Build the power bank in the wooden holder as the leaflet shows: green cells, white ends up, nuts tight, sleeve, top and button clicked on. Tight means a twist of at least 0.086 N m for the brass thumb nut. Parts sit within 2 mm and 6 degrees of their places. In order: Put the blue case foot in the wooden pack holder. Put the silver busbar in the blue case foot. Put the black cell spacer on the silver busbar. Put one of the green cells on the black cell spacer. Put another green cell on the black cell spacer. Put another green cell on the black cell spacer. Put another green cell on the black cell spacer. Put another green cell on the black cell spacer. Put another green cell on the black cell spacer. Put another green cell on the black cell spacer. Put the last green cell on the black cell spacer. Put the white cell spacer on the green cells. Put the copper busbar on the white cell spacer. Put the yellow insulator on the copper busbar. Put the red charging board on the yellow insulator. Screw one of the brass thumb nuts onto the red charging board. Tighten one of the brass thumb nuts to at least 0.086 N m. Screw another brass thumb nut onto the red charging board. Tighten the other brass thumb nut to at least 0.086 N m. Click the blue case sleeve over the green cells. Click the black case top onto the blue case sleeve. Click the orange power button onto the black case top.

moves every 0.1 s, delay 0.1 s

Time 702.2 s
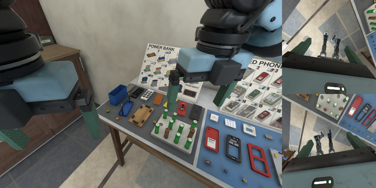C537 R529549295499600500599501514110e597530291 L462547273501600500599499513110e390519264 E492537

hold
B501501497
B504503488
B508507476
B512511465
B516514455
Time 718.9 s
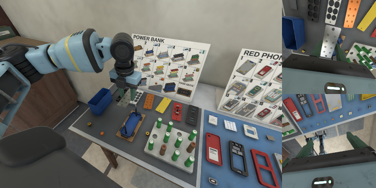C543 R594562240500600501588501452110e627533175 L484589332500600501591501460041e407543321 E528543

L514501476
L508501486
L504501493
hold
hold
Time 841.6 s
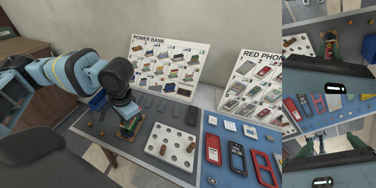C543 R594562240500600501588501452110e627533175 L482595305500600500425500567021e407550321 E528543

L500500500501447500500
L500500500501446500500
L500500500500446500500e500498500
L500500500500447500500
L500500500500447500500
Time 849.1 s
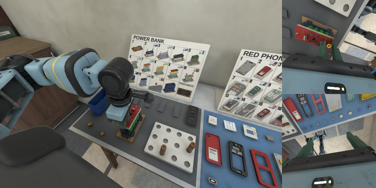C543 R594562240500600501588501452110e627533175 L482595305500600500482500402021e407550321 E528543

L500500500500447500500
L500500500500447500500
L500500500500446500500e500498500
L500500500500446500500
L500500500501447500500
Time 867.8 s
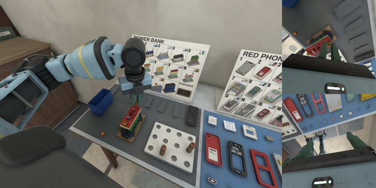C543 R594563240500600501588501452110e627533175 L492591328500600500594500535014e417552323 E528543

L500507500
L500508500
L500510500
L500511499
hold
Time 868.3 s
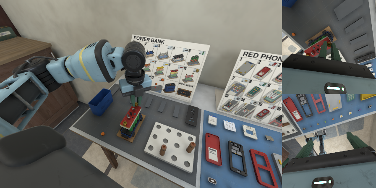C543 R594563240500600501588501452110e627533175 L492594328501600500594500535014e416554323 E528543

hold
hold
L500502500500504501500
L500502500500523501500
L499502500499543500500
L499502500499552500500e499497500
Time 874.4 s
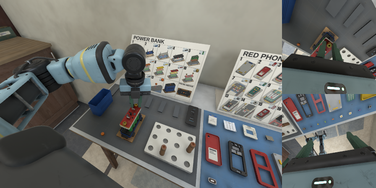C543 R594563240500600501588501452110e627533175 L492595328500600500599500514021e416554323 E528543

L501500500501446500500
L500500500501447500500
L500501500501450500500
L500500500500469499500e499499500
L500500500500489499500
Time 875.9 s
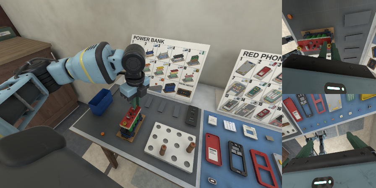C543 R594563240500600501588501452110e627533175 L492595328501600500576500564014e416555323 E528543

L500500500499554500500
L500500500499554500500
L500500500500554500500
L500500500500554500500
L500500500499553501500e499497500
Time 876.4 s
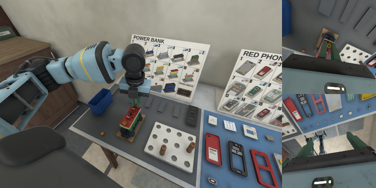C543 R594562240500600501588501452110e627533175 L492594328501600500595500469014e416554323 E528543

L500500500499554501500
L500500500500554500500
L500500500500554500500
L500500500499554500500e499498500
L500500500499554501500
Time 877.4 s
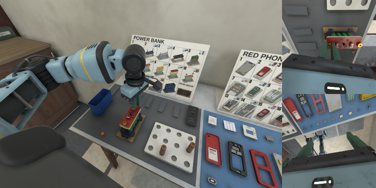C543 R594563240500600501588501452110e627533175 L492595328500600500431500428014e416552323 E528543

L500500500500554500500
L500500500500553500500e499497500
L500500500500554500500
L500500500499554501500
L500500500499554501500
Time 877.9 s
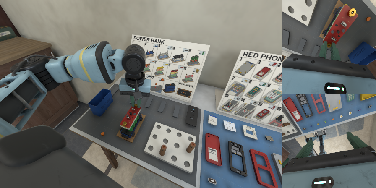C543 R594563240500600501588501452110e627533175 L492595328500600500402500521014e416552323 E528543

L500500500500553500500e498498500
L500500500500553500500
L500500500499554500500
L500500500499550500500
L500500500500531500500
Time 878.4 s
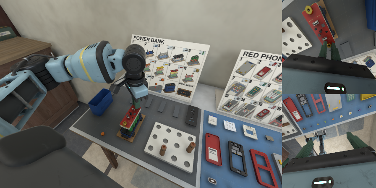C543 R594563240500600501588501452110e627533175 L492595328500600500465500594014e416552323 E528543

L500500500500511500500
hold
hold
L500500500500500500515
L500500500500500500507
hold
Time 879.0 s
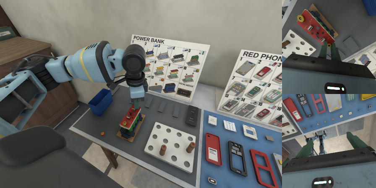C543 R594563240500600501588501452110e627533175 L492595328500600500483500599017e416552323 E528543

hold
L500500500500496500500e499497500
L500500500500477500500e499497500
L500500500500458500500
L500500500500449500500
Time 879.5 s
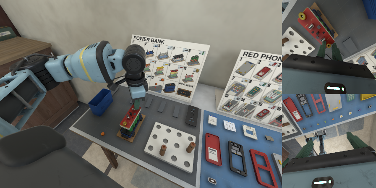C543 R594563240500600501588501452110e627533175 L492595328500600500469500595021e416551323 E528543

L500500500501446500500e499501500
L500500500501446500500
L500500500501446500500
L500500500500446500500e500499500
L500500500500446500500
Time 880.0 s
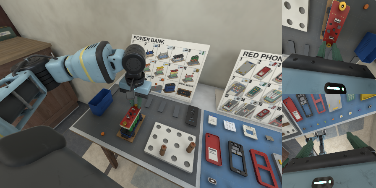C543 R594563240500600501588501452110e627533175 L492595328500600500403500526021e416552323 E528543

L500499500501446500500
L500500500501446500500
L500500500501447500500e499500500
L500500500500446500500
L500500500500446500500
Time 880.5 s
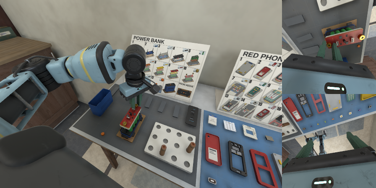C543 R594563240500600501588501452110e627533175 L492595328500600500427500432021e416553323 E528543

L500500500500446500500e500500500
L500500500501447500500
L500500500501447500500
L500500500501447500500e499501500
L500500500500446500500
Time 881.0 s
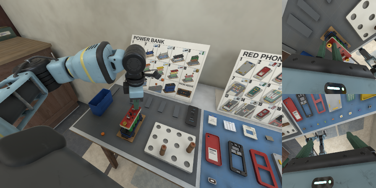C543 R594563240500600501588501452110e627533175 L492595328500600500519500402021e416554323 E528543

L500500500500446499500
L500500500501446500500e499500500
L500500500501446500500
L501500500500446500500
L500500500500447500500e500500500
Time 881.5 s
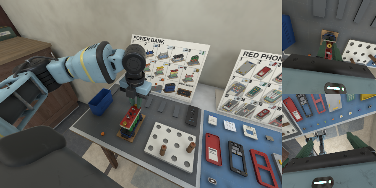C543 R594563240500600501588501452110e627533175 L492595328500600500594500465021e416554323 E528543

L500500500501447500500
L500500500501446500500
L500500499501446499500
L500500500501447499500e500499500
L500500500500450500500
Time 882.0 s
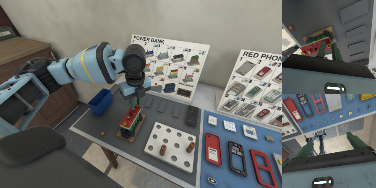C543 R594563240500600501588501452110e627533175 L492595328500600500580500560021e416555323 E528543

L500500500500468500500
hold
hold
L500500500500500500487
hold
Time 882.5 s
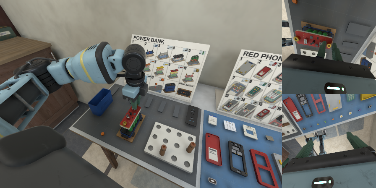C543 R594563240500600501588501452110e627533175 L492595328500600500543500590021e416555323 E528543

hold
L500500500
L500500500500504500500
L500500500500523500500
L500500500500543500500
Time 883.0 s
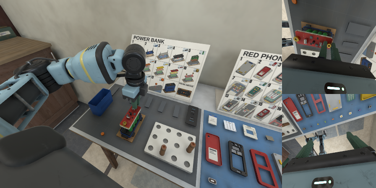C543 R594563240500600501588501452110e627533175 L492595328500600500544500590014e416555323 E528543

L500500500499552500500
L500500500499553500500e499497500
L500500500499553500500
L500500500500554501500
L500500500500554501500
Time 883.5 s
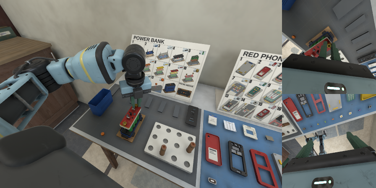C543 R594563240500600501588501452110e627533175 L492595328501600500598499519014e416554323 E528543

L499500500499554501500e500495501
L499500500499553501500
L499500500499553500500
L500500500499554500500
L500500500500554500500
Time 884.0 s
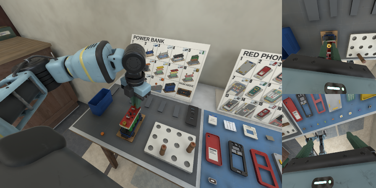C543 R594562240500600501588501452110e627533175 L492595328500600500569500427014e416553323 E528543

L500500500500554500500e500497500
L500500500500554500500
L499500500500554501500
L500500500499553501500
L500500500499554500500e500497500
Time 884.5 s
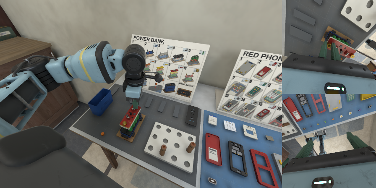C543 R594563240500600501588501452110e627533175 L492595328500600500475500403014e416553323 E528543

L500500500499553500500
L500500500500554500500
L500500500500554500500
L500500500499553500500
L500500500499553500500e499497500
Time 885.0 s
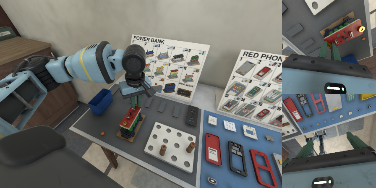C543 R594563240500600501588501452110e627533175 L492595328500600500404500471014e416553323 E528543

L500500501500554500500
L500500501500554500500
L500500500500554500500
L500500500500553500500e499498500
L500500500499554500500
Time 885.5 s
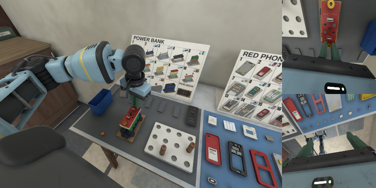C543 R594563240500600501588501452110e627533175 L492595328500600500424500565014e416552323 E528543

L500500500499550501500
L500500500500531501500
L500500500500511500500
hold
hold
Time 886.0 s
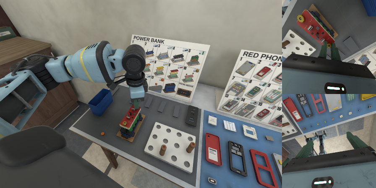C543 R594563240500600501588501452110e627533175 L492595328500600500483500598014e416552323 E528543

L501500500500500500514
L501500500500500500507
L500500500
hold
L500500500500496500500
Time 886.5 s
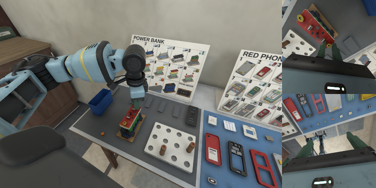C543 R594563240500600501588501452110e627533175 L492595328500600500483500598021e416552323 E528543

L500500500500478500500e499498500
L500500500500458500500
L500500500501448500500
L500500500501446500500
L500500500501446500500e499499500
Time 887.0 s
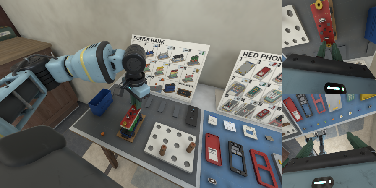C543 R594563240500600501588501452110e627533175 L492595328500600500428500569021e416552323 E528543

L500500500501446500500
L500500500501446499500
L500500499500446499500e500500500
L500500500500446500500
L500500500500447500500
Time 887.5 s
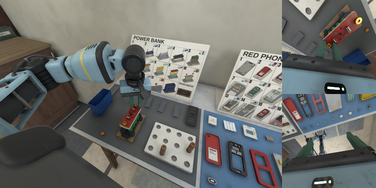C543 R594563240500600501588501452110e627533175 L492595328500600500403500476021e416552323 E528543

L500500500501446500500
L500500500501446500500e500499500
L500500500500447500500
L500500500500447500500
L500500500500446500500
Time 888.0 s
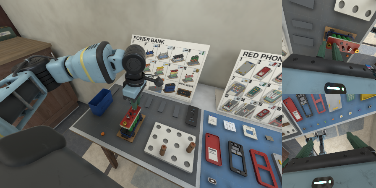C543 R594563240500600501588501452110e627533175 L492595328500600500469500405021e416553323 E528543

L500500500501446500500e499500500
L500500500501447500500
L500500500500446500500
L500500500500446500500e500500500
L500500500501446500500
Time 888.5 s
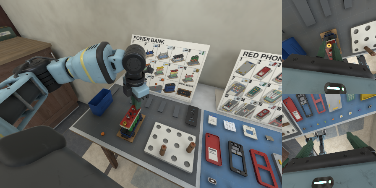C543 R594563240500600501588501452110e627533175 L492595328500600500565500424021e416554323 E528543

L500500500501446500500
L500500500500447499500e500501500
L500500500501447499500
L500500500501447500500
L500500500500446500500e501500500
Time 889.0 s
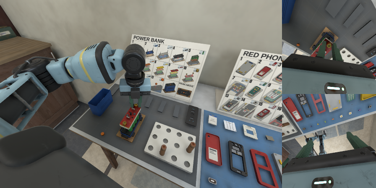C543 R594562240500600501588501452110e627533175 L492595328500600500599500514021e416554323 E528543

L500500500500446500500
L500500500501447500500
L501500500501450500500
L500500500500469500500
L500500500500489500500
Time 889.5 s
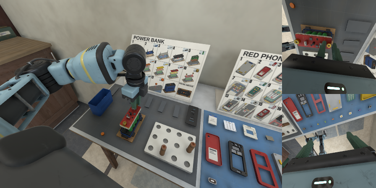C543 R594563240500600501588501452110e627533175 L492595328500600500546500589021e417555323 E528543

hold
L500500500500500500487
hold
hold
hold
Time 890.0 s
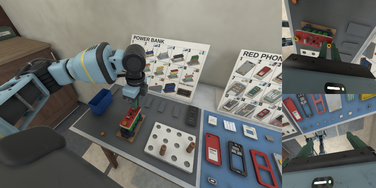C543 R594563240500600501588501452110e627533175 L492595328500600500542500591014e417555323 E528543

L500500500500504500500
L500500500500523500500e499496500
L500500500500543500500
L500500500499552500500
L500500500499553500500
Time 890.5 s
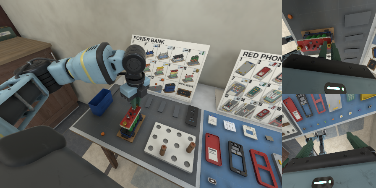C543 R594563240500600501588501452110e627533175 L492595328500600500577500564014e416555323 E528543

L500500500499553500500e498498500
L500500500499554500500
L500500500499554500500
L500500500500554500500e499497500
L500500500500553501500
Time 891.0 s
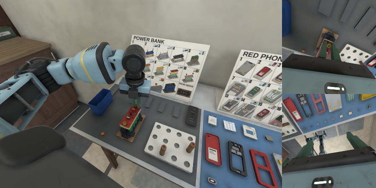C543 R594563240500600501588501452110e627533175 L492595328500600500595500469014e416554323 E528543

L500500500500554501500
L500500500499554500500
L500500500499554500500
L500500500500553501500e500496501
L500500500500554501500
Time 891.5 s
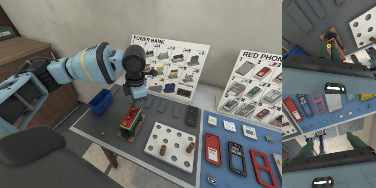C543 R594563240500600501588501452110e627533175 L492595328500600500525500403014e416554323 E528543

L499500500499554500500
L500500500499553500500
L500500500499554500500
L500500500500554500500e500496500
L500500500500553500500
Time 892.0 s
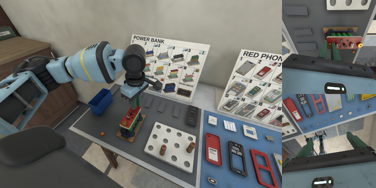C543 R594563240500600501588501452110e627533175 L492595328500600500431500428014e416553323 E528543

L500500500499554500500
L500500500499554501500
L500500500500554501500
L500500500500554500500e499497500
L500500500499554500500
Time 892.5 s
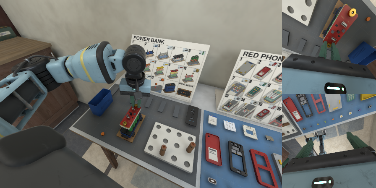C543 R594563240500600501588501452110e627533175 L492595328500600500402500521014e416553323 E528543

L500500500499553500500
L500500500499553500500
L500500500500554500500e499497500
L500500500500551500500
L500500500500531500500
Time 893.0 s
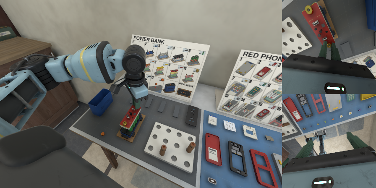C543 R594563240500600501588501452110e627533175 L492595328500600500465500594014e416552323 E528543

L500500500500511500500
hold
hold
L500500500500500500514
L500500500500500500507
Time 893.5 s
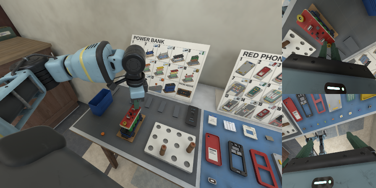C543 R594563240500600501588501452110e627533175 L492595328500600500483500598016e416552323 E528543

L500500500500496500500
L500500499500478500500
L500500500500458500500
L500500500500448500500e499500500
L500500500500446500500
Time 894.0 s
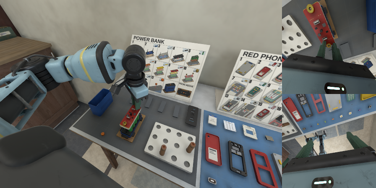C543 R594563240500600501588501452110e627533175 L492595328500600500443500582021e416552323 E528543

L500500500501446500500
L500500500501446500500e500500500
L500500500500446500500
L500500500500447500500
L500501500501447500500e499501500
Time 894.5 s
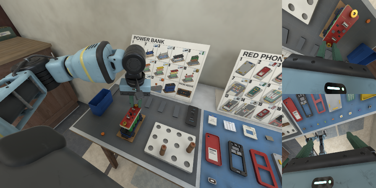C543 R594563240500600501588501452110e627533175 L492595328500600500400500495021e416552323 E528543

L500500500501447500500
L500499500500446500500
L500500500500446500500e500499500
L500500500501446500500
L500500500501446500500
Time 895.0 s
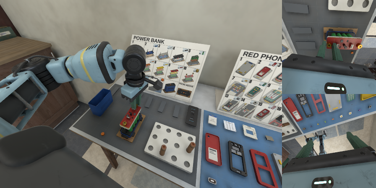C543 R594563240500600501588501452110e627533175 L492595328500600500451500413021e416553323 E528543

L500500499500446500500
L500500500500447500500e499500500
L500500500501447500500
L500500500501446500500
L500500500501446500500
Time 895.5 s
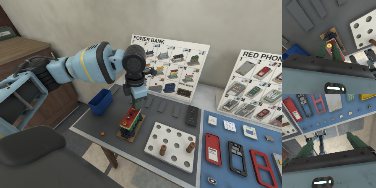C543 R594563240500600501588501452110e627533175 L492595328500600500548500412021e416553323 E528543

L500500500500447500500e499499500
L500500500500446499500
L500500500501446500500
L500500500501447500500
L501500500501447500500e499501500
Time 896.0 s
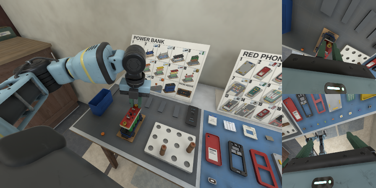C543 R594563240500600501588501452110e627533175 L492595328500600500600500494021e416554323 E528543

L500500500500446500500
L500500500500446499500
L500500500501447499500e499500500
L500500500501451500500
L500500500500469500500
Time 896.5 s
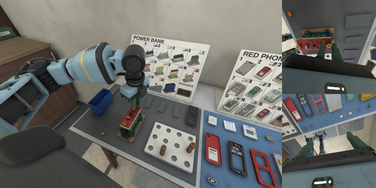C543 R594563240500600501588501452110e627533175 L492595328500600500559500581021e416555323 E528543

L500500500500488500500
hold
L500500500500501500487
L500500500500501500500
hold
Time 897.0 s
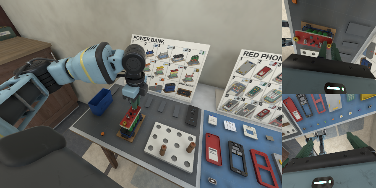C543 R594562240500600501588501452110e627533175 L492595328500600500543500590015e416555323 E528543

hold
L500500500500504500500
L500500500500522500500
L500500500500542500500
L500500500499552500500e500496500
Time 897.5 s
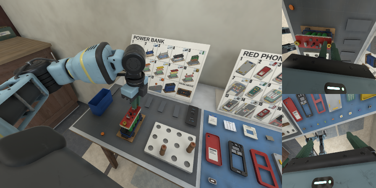C543 R594562240500600501588501452110e627533175 L492595328500600500562500578014e416555323 E528543

L500500500499554500500
L500500500499554500500
L500500499500554501500
L500500499500554501500e501496501
L499500499499554501500
